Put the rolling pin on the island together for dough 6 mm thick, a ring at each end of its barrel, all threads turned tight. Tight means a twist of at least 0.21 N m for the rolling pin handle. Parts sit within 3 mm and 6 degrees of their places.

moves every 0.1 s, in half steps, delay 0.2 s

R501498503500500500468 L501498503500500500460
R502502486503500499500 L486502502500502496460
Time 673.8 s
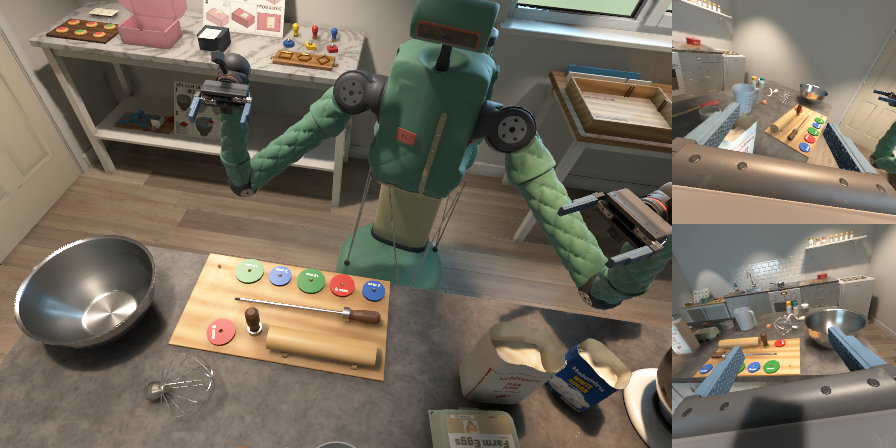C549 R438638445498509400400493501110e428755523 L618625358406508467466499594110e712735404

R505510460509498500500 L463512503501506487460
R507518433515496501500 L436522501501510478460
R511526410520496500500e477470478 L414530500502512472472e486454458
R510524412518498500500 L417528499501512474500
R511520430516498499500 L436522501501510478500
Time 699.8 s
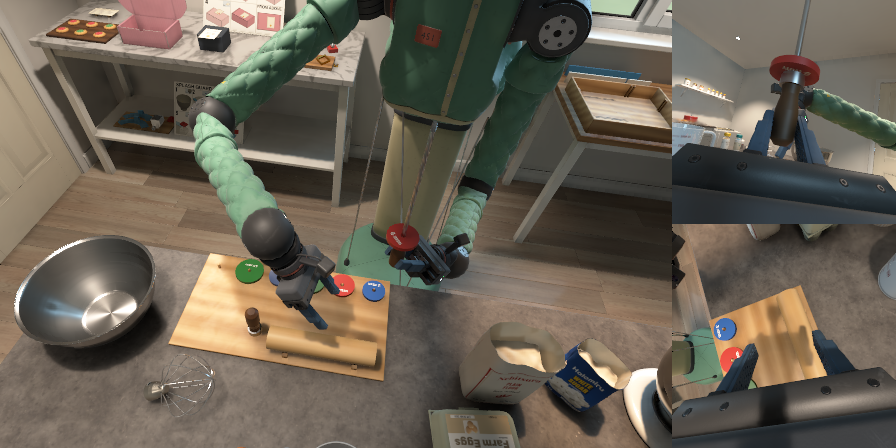C549 R509677341551585488478499402072e434647462 L540655364426446460453500588028e634723494

R508546493499496502500
R506526501
hold
hold
hold
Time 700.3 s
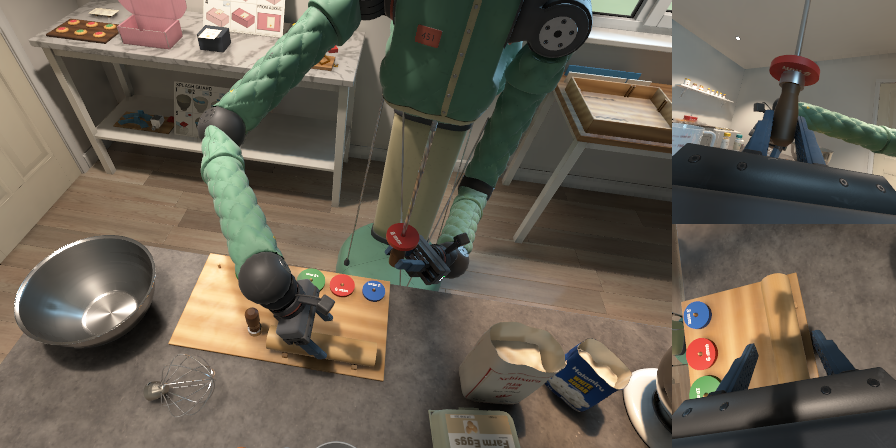C549 R508689336550586493487500401072e438650459 L540655364426446460453500588028e634723494

hold
R508522502
R513546500
R515558501e530532492
R513552500
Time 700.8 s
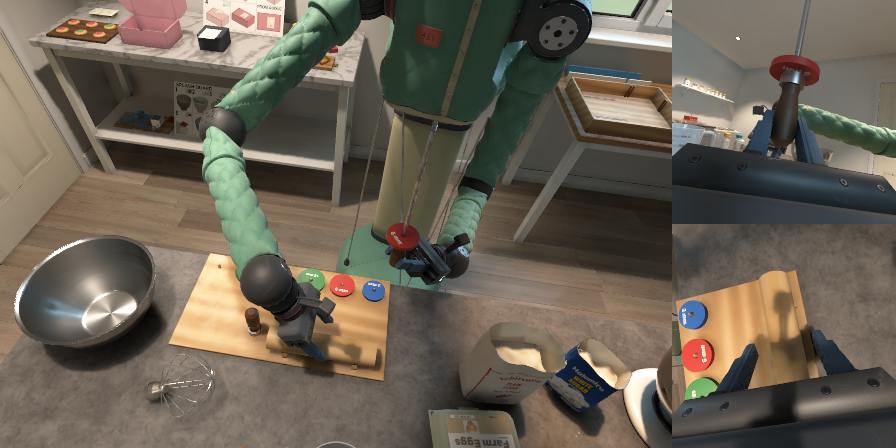C549 R510694336550586493486500401072e439652459 L540655364426446460453500588028e634723494

R511542501 L504496502
R506520501
R504504502
hold
hold
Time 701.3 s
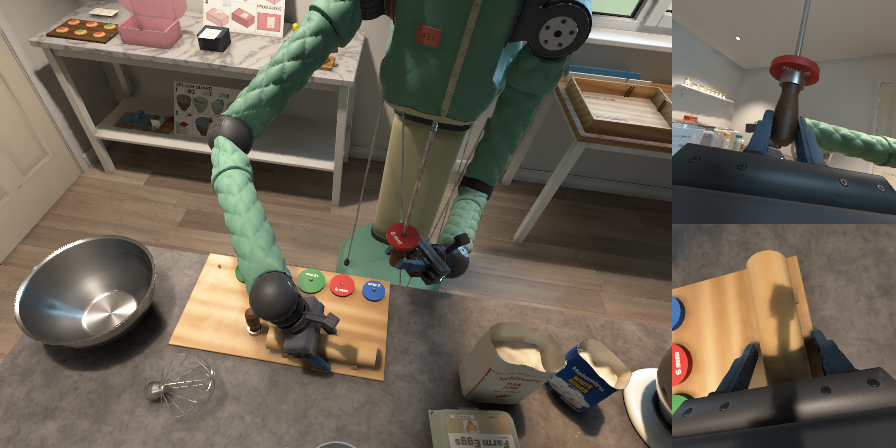C549 R511703335550586493486500401072e442656459 L540655364426446460453500588028e635723494

R502496501499500502460
R502496501501500503460
R504496502500500500460
R504496500500500500460
R504498502500500500490
R504498502500500500490
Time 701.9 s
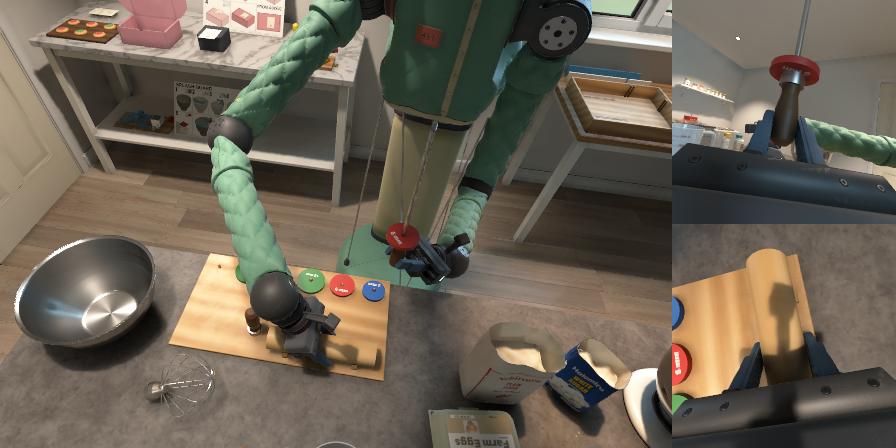C549 R511703335549587493486500401049e442656459 L540655364426446460453500588028e635723494

R502498501500500500490
hold
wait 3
R504472502
R505446503499502497500
R512412508495502491500
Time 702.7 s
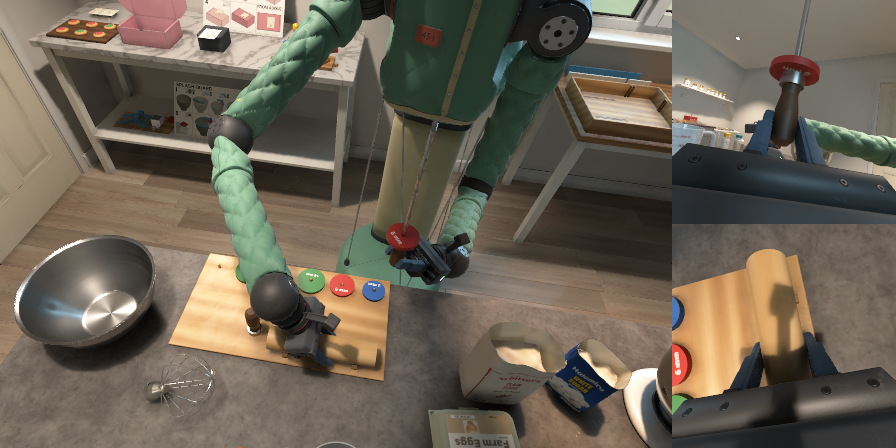C549 R511702335549587494487500401050e442655459 L540655364426446460453500588028e634723494

R519394516494504484500
R526384519491506476500
R533390520489506471500
R531388519488506468500
R528384515488506468500
